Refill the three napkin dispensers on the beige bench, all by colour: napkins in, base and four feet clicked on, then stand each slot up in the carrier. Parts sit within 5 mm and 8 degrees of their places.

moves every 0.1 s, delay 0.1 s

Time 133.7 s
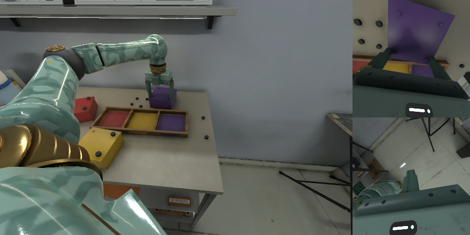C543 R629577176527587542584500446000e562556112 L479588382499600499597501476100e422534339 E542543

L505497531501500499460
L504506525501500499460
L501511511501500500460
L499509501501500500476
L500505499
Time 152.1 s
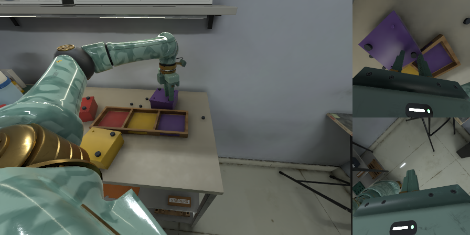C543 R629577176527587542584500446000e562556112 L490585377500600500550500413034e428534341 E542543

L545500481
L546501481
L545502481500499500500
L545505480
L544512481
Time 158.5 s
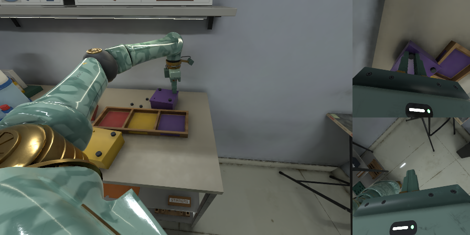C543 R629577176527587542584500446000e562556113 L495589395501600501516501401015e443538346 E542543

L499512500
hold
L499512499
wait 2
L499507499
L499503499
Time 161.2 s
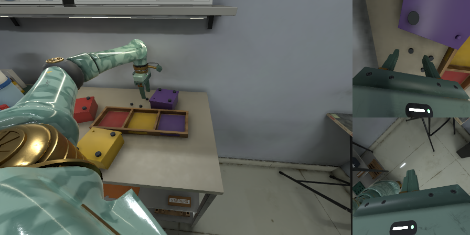C543 R629577176527587542584500446000e562556112 L456596399500600500484500401062e418542338 E542543

L500509500501500500466
L500519501
L499520501
L500514500
L499509499
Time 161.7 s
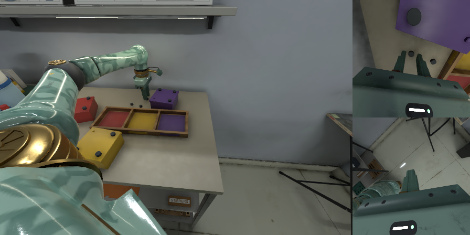C543 R629577176527587542584500446000e562556112 L456601399500600500484501401028e418543338 E542543

L500506499
hold
L500501500
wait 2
L500499500
L500497500500500500479
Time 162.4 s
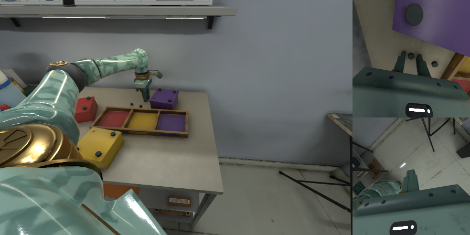C543 R629577176527587542584500446000e562556112 L456604399500600501484501401028e418544338 E542543

hold
hold
hold
hold
hold
L500492500
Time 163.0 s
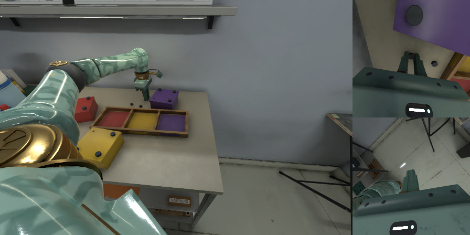C543 R629577176527587542584500446000e562556112 L456603399500600501484501401015e418544338 E542543

L500484499
L502472496500504500500
L506464492500508500500
L512464485499510501500
L517470477499510501500
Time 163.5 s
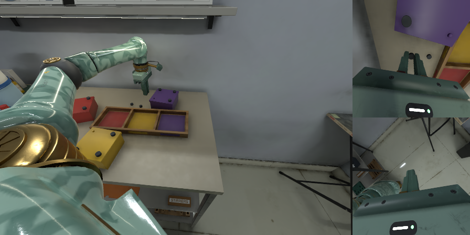C543 R629577176527587542584500446000e562556112 L458591397500600501476501403015e417541337 E542543

L522482471499510500500
L523492468499509500500
L522498470499508500500e498496499
L518500475499507500500
L511501485
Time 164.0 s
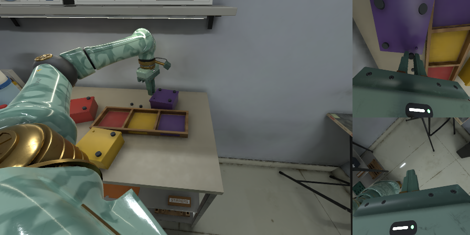C543 R629577176527587542584500446000e562556112 L469585383499600501461500408015e415539336 E542543

L504501494
hold
hold
L500504499
L500508499
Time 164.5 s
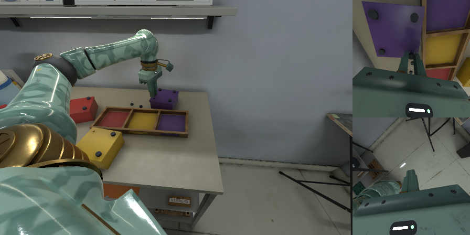C543 R629577176527587542584500446000e562556112 L471585380500600500459500409015e415539336 E542543

L499508500501494500500
L499505500501487499500
L499503500500483499500
L499503499500483500500
L500504500500483500500
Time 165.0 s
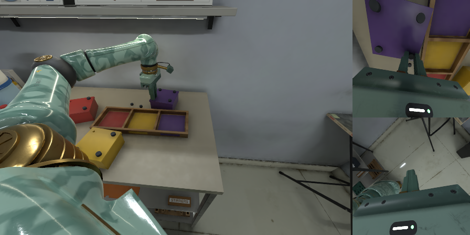C543 R629577176527587542584500446000e562556112 L471588380500600500476500403015e414539336 E542543

L500504500500484500500
L500505500499490500500
L500507500
L500508500
L500510500500500500500
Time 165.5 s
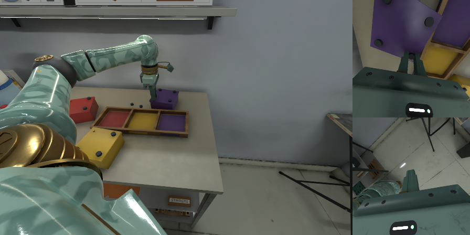C543 R629577177527587542584500446000e562556113 L471589380500600500494500400015e414540336 E542543

L499512500
L499513500
hold
hold
L500507500
L500503500
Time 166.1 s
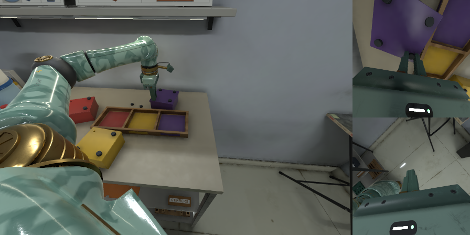C543 R629578177527586542584500446000e562556113 L471589381501600501494501400015e414540337 E542543

L500502500
L500502500500500500519
hold
hold
hold
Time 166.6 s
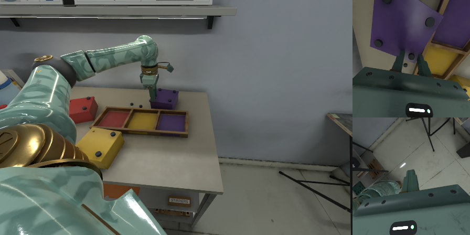C543 R629577176527587542584500446000e562556112 L471589380500600501495501400034e414540336 E542543

L499499500
L499490500
L501480496
L512483480
L522493462
L527499453
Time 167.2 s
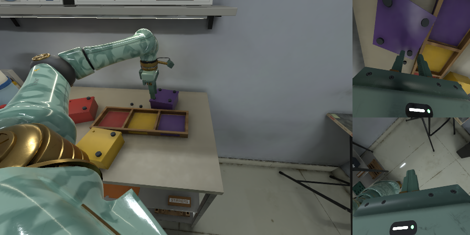C543 R629577176527587542584500446000e562556112 L473584377501600501495501400034e414538336 E542543

L528499450
L528497450e511491505
L527494452e514490506
L524488458
L519486467
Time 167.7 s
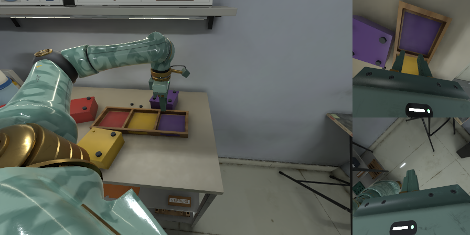C543 R629577176527587542584500446000e562556112 L487582353500600502495502400034e417536337 E542543

L511489481
hold
L500499499499500500500
hold
hold
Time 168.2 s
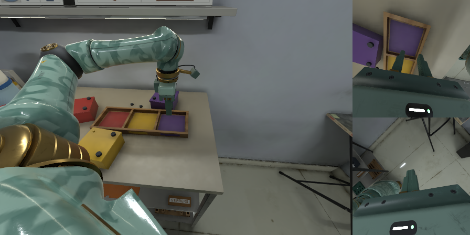C543 R629577176527587542584500446000e562556112 L493578344500600501494501400034e421533339 E542543

B500500501
B498502510
B494506525
B489510543
B486512557
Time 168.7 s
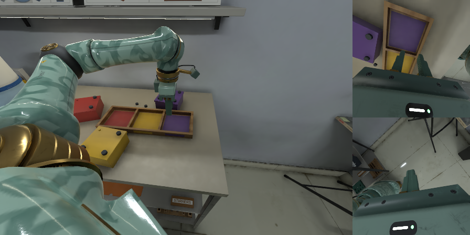C543 R629578176527587542584500446000e560556111 L492578344500600500494500400034e424533340 E542543

B484514566
B483514567
B484513563
B487511553
B491509538
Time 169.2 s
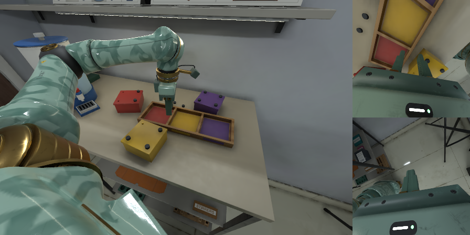C543 R630577176527587542584500446000e561556111 L493579344500600500494500400034e425533340 E542543

B495505520
B501502512
B508504519
B515508537
B520512553
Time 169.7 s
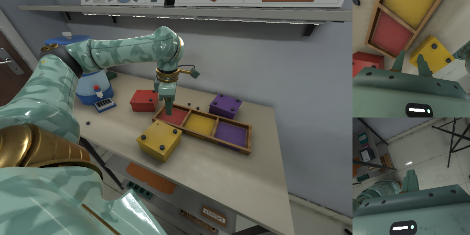C543 R629578177527586543584500446000e560556111 L492578344500600501494501400034e422533340 E542543

B524514564
B525515567
B524514565
B521512556
B517509543
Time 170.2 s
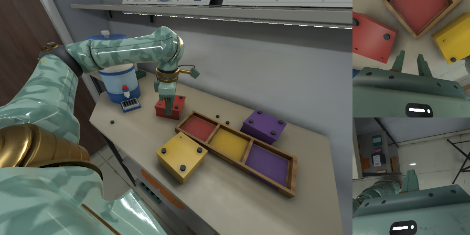C543 R629577176527587542584500446000e559556109 L492579344500600500494500400034e424533339 E542543

B510506525
hold
hold
hold
hold
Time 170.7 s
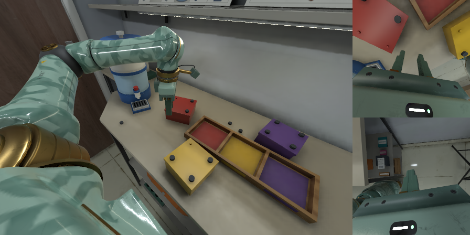C543 R630578176527587542584500446000e562556113 L493578344500600500494500400034e421533339 E542543

hold
hold
hold
L522500502500497498528
L545500504500495496500
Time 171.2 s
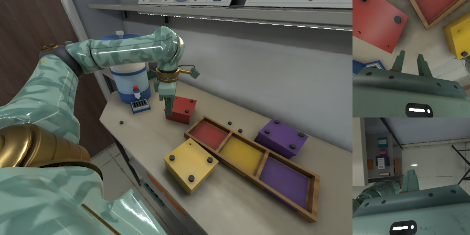C543 R630577176527587542584500446000e562556112 L493578344500600500495500400034e421533339 E542543

L557500505501494495500
L557500505501494494500
L556499505501494493500
L556500506501494493500
L557502506501493494500
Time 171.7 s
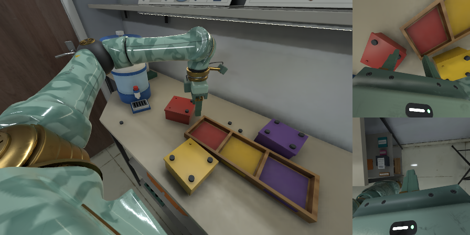C543 R630577176527587542584500446000e562556112 L522578347509600501506501400062e443531345 E542543

L556504505501493494500
L555508505501494494500
L554513505501494493500
L551519505501494493500
L546525505501494494500
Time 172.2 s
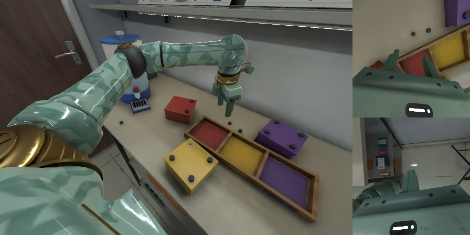C543 R629578176527587542584500446000e562556112 L550583350519598504517500402062e466534344 E542543

L534530504501494494500
L521530502501495495500
L509519501
L503507500501499498500
hold
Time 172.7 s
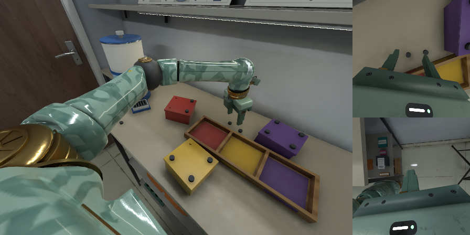C543 R629577176527587542584500446000e562556112 L563595352524597506525500403062e477543342 E542543

hold
hold
hold
L497510502500500500466
L495519504
L496520503
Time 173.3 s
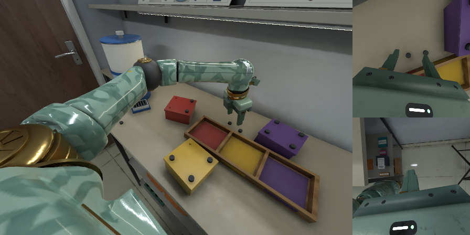C543 R629578176527587542584500446000e562556112 L562596352525597507525500403060e477544342 E542543

L498514501
L499509500
L500505500
L500502500
hold
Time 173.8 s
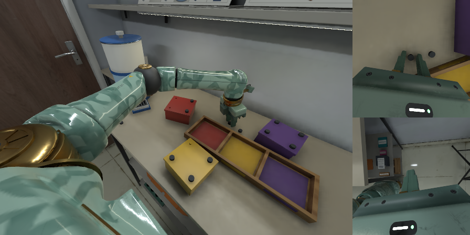C543 R629578176527587542584500446000e562556112 L561604353525597507525500403028e476548342 E542543

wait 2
L500499500
L500498500500500500479
hold
L500498500
hold
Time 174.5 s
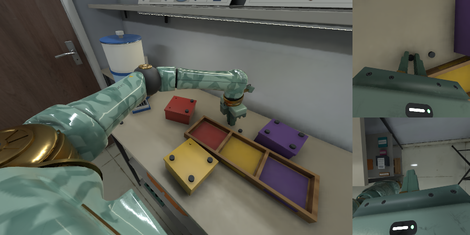C543 R629578176527587542584500446000e562556112 L561603353525597507525500403015e476547342 E542543

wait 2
L500493500
L498484501
L490470504
L481460509
L470460514e473477507
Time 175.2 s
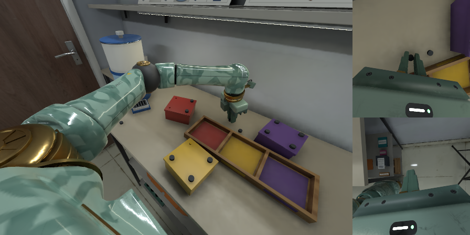C543 R629578176527587542584500446000e561556112 L560597354525596507525500403015e474544343 E542543

L462468518
L455478521
L453484523
L451491523
L450495523
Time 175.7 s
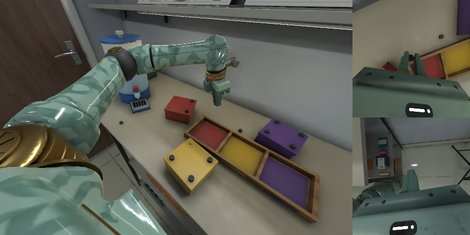C543 R629577176527587542584500446000e562556112 L541582363526596507525500403015e456537346 E542543

L450499524
L450501524
L451503524
L452505522
L459507519
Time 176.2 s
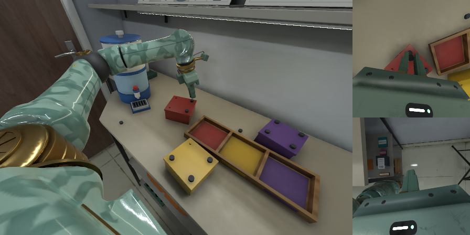C543 R629577176527587542584500446000e562556112 L515581375526596507525500403015e435539344 E542543

L467509516500500501500
L481506509
L493502503
hold
hold
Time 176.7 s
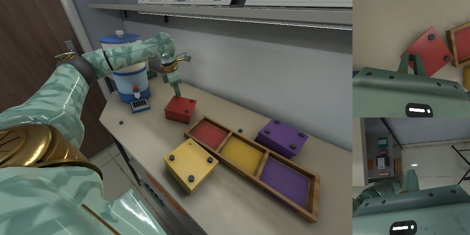C543 R629577176527587542584500446000e562556112 L501584381525597507525500403015e426541341 E542543

L498504501
L495509501500499500500
L495509501500493500500
L498505501500487500500
L500503501500484500500
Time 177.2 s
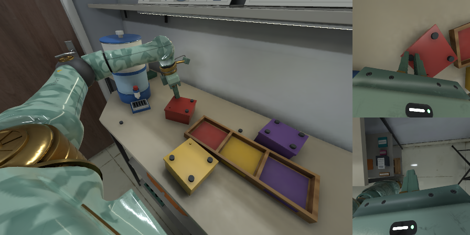C543 R629577176527587542584500446000e562556112 L499587382525597507528500404015e425541341 E542543

L500503500500483500500
L499503500500483499500e498496499
L499504500500484499500
L500506500500490500500
L500508500
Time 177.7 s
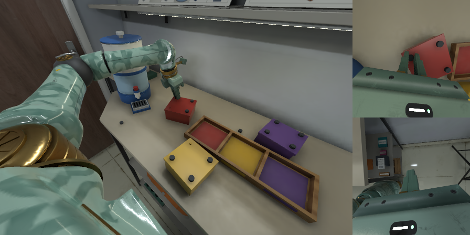C543 R630578177527587542584500446000e562556112 L499588382522596515555500417015e424541341 E542543

L500509499
L500511499
L500512499
L500514499
hold
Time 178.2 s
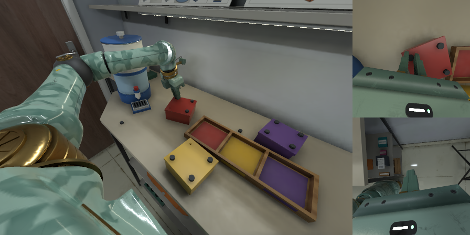C543 R630578177527587542584500446000e562556113 L500588383522596517558501419015e424541341 E542543

hold
L500508499
L500504499
hold
L500503499499500500519
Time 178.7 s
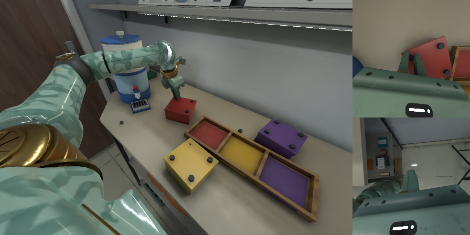C543 R630578177527587542584500446000e562556112 L499589383521596516558501419015e424541341 E542543

hold
hold
hold
L500500499
L500491499
L503481498500500501529
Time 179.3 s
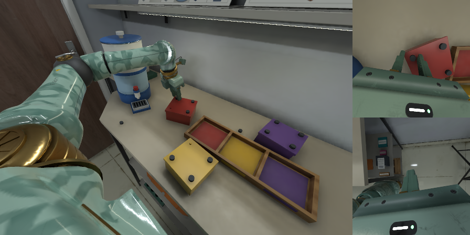C543 R630578176527587542584500446000e562556112 L499589382522596515558500419034e424541341 E542543

L518483489499498502500
L534493479497496503500
L543500474496495504500
L545500473497494504500
L544499473497494503500
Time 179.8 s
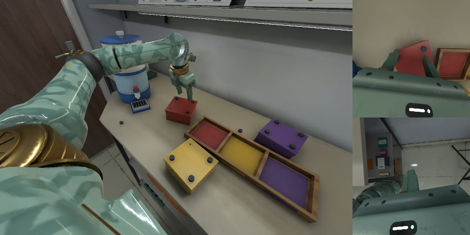C543 R629578176527587542584500446000e562556112 L511584375517598513562499422063e434538344 E542543

L543500472497494503500
L544501472497494503500e546490501
L544501473497494503500e547489498
L544501473497494503500
L544502473497494503500
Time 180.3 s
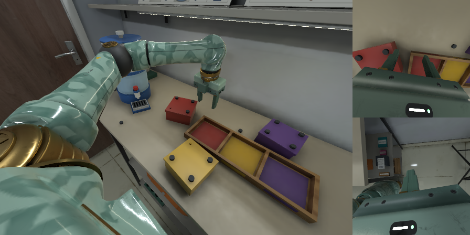C543 R629577176527587542584500446000e561556112 L534584361510599509571499429063e458533345 E542543

L543506473497494503500
L543508473496495503500
L542512474497495502500
L540516476497494502500
L532521480497495502500
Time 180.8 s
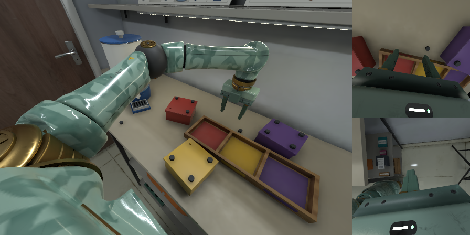C543 R629577176527587542584500446000e561556112 L557587348503600503577500437063e484532338 E542543

L523523485498496502500
L511516493
hold
hold
L500499500
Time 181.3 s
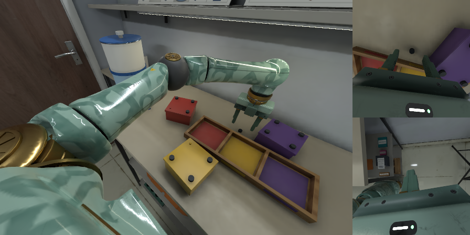C543 R629577176527587542584500446000e561556112 L568596341500600500581500442063e496537332 E542543

hold
hold
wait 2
L499500500
L498499501
hold
